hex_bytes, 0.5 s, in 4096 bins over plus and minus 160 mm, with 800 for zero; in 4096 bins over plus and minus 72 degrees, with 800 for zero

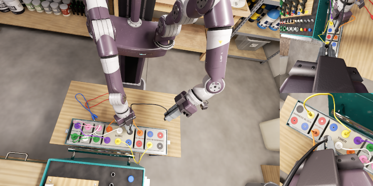R 25 768 138, 28 85 -44, -84 -1 -55, 11. L 188 582 161, -56 74 -37, 6 48 87, 11. Base. Camera 873, 10 90 42, 99 -11 0

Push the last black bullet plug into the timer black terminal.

7827FD8B680C80380DFFD7297D984E7FA7E2776FEB800800800
